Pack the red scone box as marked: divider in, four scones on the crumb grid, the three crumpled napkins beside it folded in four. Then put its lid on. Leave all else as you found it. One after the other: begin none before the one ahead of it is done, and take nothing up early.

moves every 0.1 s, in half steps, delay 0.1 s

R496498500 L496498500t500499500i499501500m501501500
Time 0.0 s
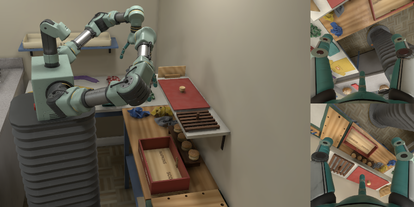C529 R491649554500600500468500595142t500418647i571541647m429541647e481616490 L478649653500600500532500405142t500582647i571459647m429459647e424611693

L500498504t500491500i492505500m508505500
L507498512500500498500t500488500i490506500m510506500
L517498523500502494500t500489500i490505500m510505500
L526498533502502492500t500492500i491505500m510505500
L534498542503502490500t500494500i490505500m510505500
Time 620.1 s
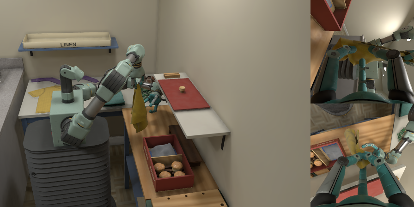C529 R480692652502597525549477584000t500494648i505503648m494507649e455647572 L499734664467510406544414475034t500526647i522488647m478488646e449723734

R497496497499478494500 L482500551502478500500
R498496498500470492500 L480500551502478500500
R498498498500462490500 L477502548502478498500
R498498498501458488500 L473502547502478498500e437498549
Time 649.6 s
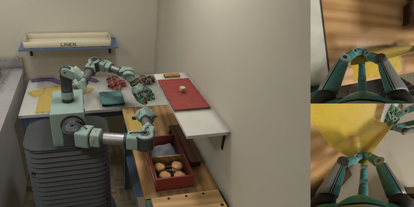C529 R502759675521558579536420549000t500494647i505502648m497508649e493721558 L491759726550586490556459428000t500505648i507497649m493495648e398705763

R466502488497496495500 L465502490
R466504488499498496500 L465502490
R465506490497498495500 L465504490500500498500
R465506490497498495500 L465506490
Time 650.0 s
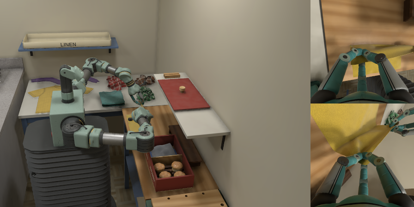C529 R496760673521558579533420550000t500494647i506502648m497508649e493721557 L485760725550586490556459428000t500505648i506497649m493495648e393707764

R465508490497496493500 L465508492
R465510490497496493500 L465510492502500498500
R465512490497496493500 L467512490e479504503
R467514490497496493500 L467514490503498497500
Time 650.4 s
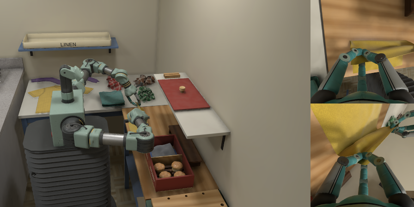C529 R491762672522559578529420552000t500494647i506502648m497508649e493722558 L479762724551585491555459428000t500505648i507497649m493495648e389710765

R469516491497496493500 L469514491
R471518491497496493500 L469518493503498497500
R471520491497496493500 L473520494
R473522492497498493500 L473522494502500498500
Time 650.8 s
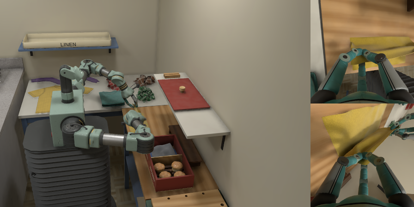C529 R486766671522559578524419554000t500494647i506502648m497508649e493724559 L475765723553584493555459428000t500505648i507497649m493495648e385712766

R475524492497498493500 L477522493
R477524493497498493500 L477526493500500498500
R479526493497496495500 L481528494500500498500
R481528494497496495500 L481528496
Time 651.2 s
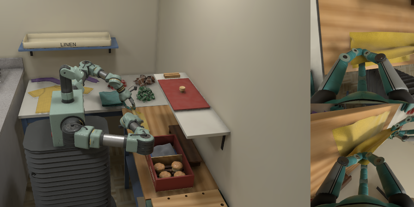C529 R482770671523559577521419555000t500494647i506502648m497508649e493726560 L471769722554584493555459428000t500505648i507497649m493495648e383714766

R485526494497498495500 L485524494500500498500
R487524495497498495500e499524504 L487522495
R491518494e496536499 L491518496
R495514495e493550494 L492514498
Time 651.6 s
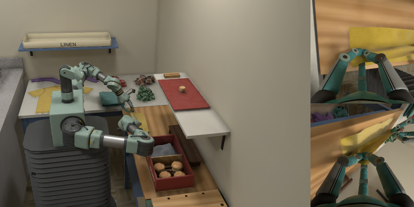C529 R480775670523560576517420557000t500494647i506502649m497508649e493731561 L469775721555583493555458428000t500505648i507497649m493495648e380717766

R497506495e493542494
Re497522495
hold
hold
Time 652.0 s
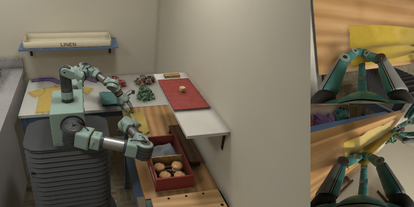C529 R480776670523560576517420558000t500494647i506502649m497508649e492736560 L468776721555583493555458428000t500505648i507497649m493495648e380717766

L498496498
Rt500523485i470484475m527480475 Li469517475m530518476
R498496498t500512491i480490484m517486484 L498496498502500498500t500487490i480511484m519512485
Rt500491498i503503495m495499495 L498494498t500510499i502498495m498500495
R498494498t500479500i519512498m480508498 Lt500520499i518488498m483491498
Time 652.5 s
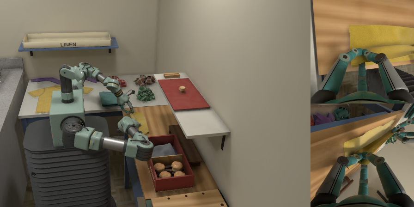C529 R480776670523560576517420558000t500493647i506502648m497508648e492736560 L468776721555583493555458427000t500506648i506498648m492495648e380717766

Rt500482500i522515499m476507499 L498492500t500523500i522485499m480488499
R498492498t500483501i521514501m478508501 Lt500519500i521487501m481489501
Rt500492500i509506501m490503501 L498492498t500508500i509494501m492495501
R498492498 L498492498i502499501
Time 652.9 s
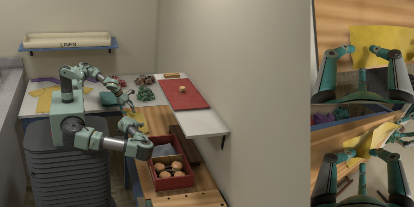C529 R480775670524560576517420558045t500471647i528516646m473516646e492736560 L468775721555583494554458427046t500531647i527484646m473484646e380717766

L498492498500500498500
R498492498500498502500i499499500m501499500
L498494498
L498494498
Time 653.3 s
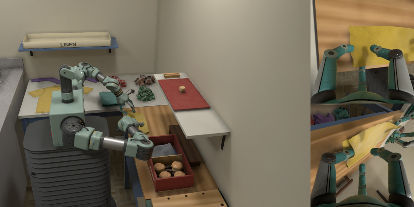C529 R480775670523561576518420558045t500470647i527515647m473515647e492735560 L468775721556583494554458427046t500531647i526485647m473484647e379717766

R498494500500500500500 L498492498
R498492500
L498492498
R498494498 L498494498500500498500
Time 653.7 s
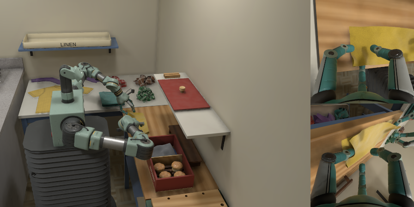C529 R480774670522561576518421558045t500470647i527515647m473515647e492734560 L468774721556583494554458427045t500531647i526485647m473484647e379717766

R498494498 L498494498
hold
hold
hold
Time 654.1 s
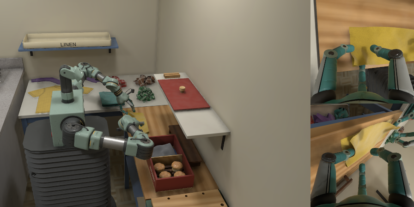C529 R480774670522561576518421558045t500470647i527515647m473515647e492734560 L468774721556582494554458427045t500531647i526485647m473484647e379717766

R498498489500500502500 L494498499500500502500
R499500479501502506500 L490500498499502506500
R499500467501504513500 L482502498500502510500
R499498461502508519500 L476504499498504516500
R499492459500514527500 L469504499500504518500
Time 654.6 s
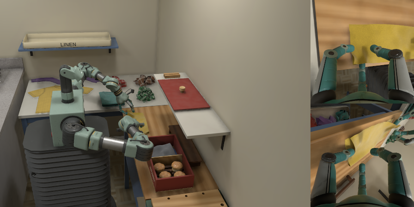C529 R480774667521561576522421558045t500470647i527515647m473515647e492734557 L467774721553584493555459427045t500531647i526485647m473484647e379717766

R496486462499518533500 L467502499499506522500
R495482466500520535500 L468500497499508522500
R493482468502522535500 L472498496501508523500
R491484469502524535500 L483492494503510521500
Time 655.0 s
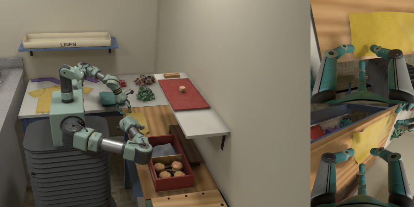C529 R479772660516565574545428553045t500470647i527515647m473515647e491734549 L460775721540591490557467425045t500531647i526485647m473484647e379716766

R488484471502524535500 L496486491508514520500
R487484475502524535500 L506478485509516516500
R487486476501524533500 L510474482509514514500
R489490483501516523500 L507478485506510510500
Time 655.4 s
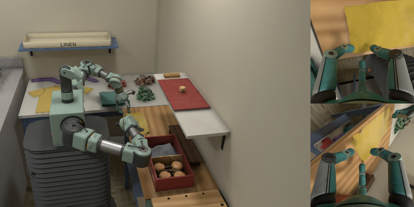C529 R477770656513567573564438545045t500470647i527515647m473515647e490735546 L460773720531595491554475420045t500531647i526485647m473484647e384713766

hold
R497496495
hold
R498496498500500500500
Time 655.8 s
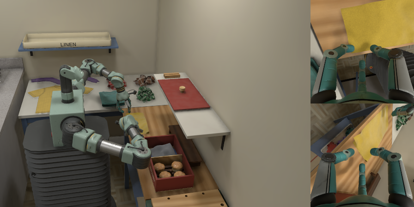C529 R476769654512568572571443542045t500470647i527515647m473515647e489735545 L461771719527596492552478417045t500531647i526485647m473484647e388710765

hold
R498498498500502502500t500495500i503502500m496502500 L499496496502500500500t500503500i503498500m497499500e509490498
R494494490501508513500t500487500i510506500m489507500 L503490488503506505500t500512500i510494500m490494500e524474493
R489490483501516523500t500483500i514509500m486509500 L508482481506510510500t500519500i517490500m483491500e546468488
R487488476503522531500 L516482477508516512500m486492500e557462484
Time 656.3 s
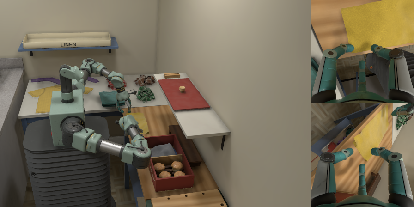C529 R476769654512568572572444541053t500465647i530517647m470517647e489735544 L461771718527596493552479417052t500534647i529483647m470483647e389708765

R487488475503524533500i507504500 L518486473508520512500e559470485
R487490475502526535500 L520490474508522510500e557468482
R489492477502526535500 L521492472506524510500
R489494477502526535500m499500500 L523494472506522508500
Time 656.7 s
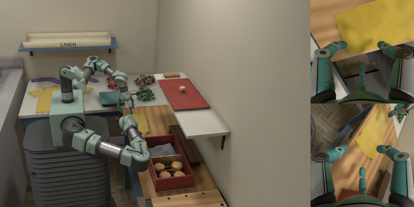C529 R474767650508569572588461527079t500452647i541524647m459524647e488738540 L464769714519598495542487410084t500550647i543475647m457475647e401701761

R493496476503524533500 L525494473506522508500
R494498474501526533500 L527494473506522508500
R494500474501526533500 L527494473506522510500
R494500474501528533500 L527496473506522510500
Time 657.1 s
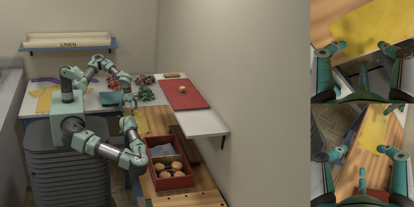C529 R473767646505570571597481512079t500452647i541524647m459524647e486741536 L469768710513599496530493405084t500550647i543475647m457475647e410697757

R495500476501528531500 L527496471506522510500
R495502476501528531500 L527496471506522508500
R496502474501528531500 L527496471505520507500
R496504474501528533500 L525500473505520507500
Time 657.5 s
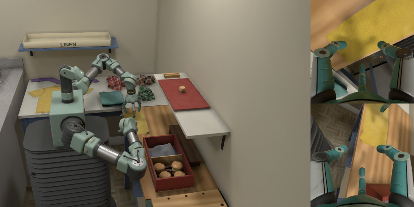C529 R472767642504570571600497498079t500452647i541524647m459524647e484743534 L473768706507600498519497402084t500550647i543475647m457475647e417695753

R496506474501528533500 L525504473503522507500
R497508477501528533500 L522510474503522507500
R499508477501526531500 L520516476501520504500
R499508479502524529500 L517516479501516504500
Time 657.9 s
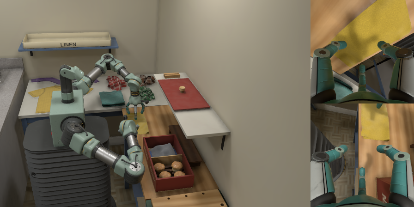C529 R472769638502570571597517481079t500452647i541524647m459524647e481746529 L477769701503600500506500400084t500550647i543475647m457475647e425693748

R499508479502522527500 L514516483501514504500
R500506484501518521500 L511512486501512504500
R499504487501514515500 L507510489500508502500
R499502494500508508500
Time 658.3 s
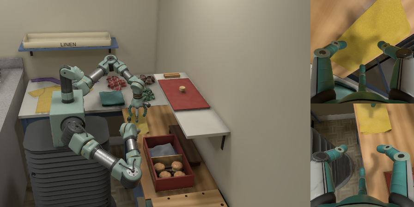C529 R472771634500570572588534467079t500452647i541524647m459524647e477750525 L480773698500600500496500400084t500550647i543475647m457475647e432694744

L498500498500502500500
L498498500
hold
hold
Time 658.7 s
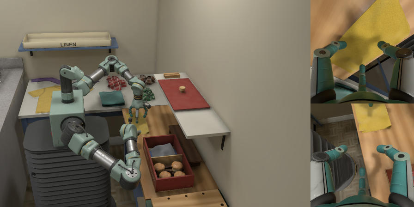C529 R472771634500570572587536465079t500452647i541524647m459524647e477750525 L480773697499600500495500400084t500550647i543475647m457475647e432694744

hold
hold
R498496502
R497496503
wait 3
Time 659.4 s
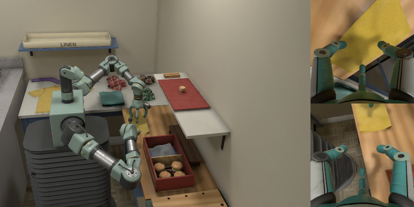C529 R472771634500570572587536465079t500452647i541524647m459524647e477750525 L481773697499600500495500400084t500550647i543475647m457475647e432695744

L498502502
L498506502
L497514503
L497518503
L497524503
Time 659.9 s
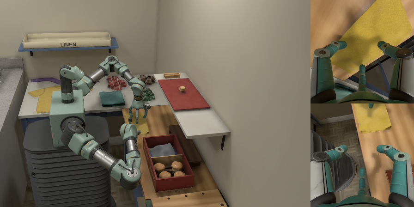C529 R472771634500570572587536465079t500452647i541524647m459524647e477750525 L481774698499600500495500400084t500550647i543475647m457475647e432695744

L498526502
L498526502
L498524500
L498518500
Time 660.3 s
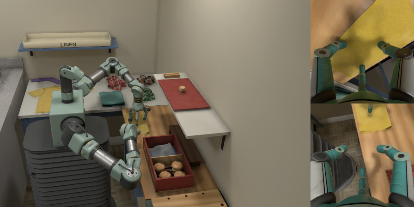C529 R472771634500570572587536465079t500452647i541524647m459524647e477750525 L480780698499600500495500400084t500550647i543475647m457475647e433699745

L498514500
L498506500
hold
hold
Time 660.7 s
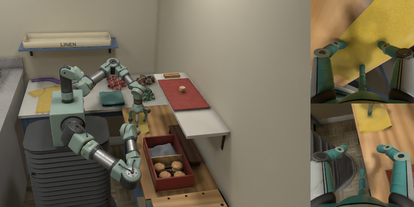C529 R472771634500569572587536465079t500452647i541524647m459524647e477750525 L480782698500600500495500400084t500550647i544475647m456475647e433700745

hold
L498500500500496500500
L498500500500492500500
R498498500 L500500500498486500500
L502500500498482500500
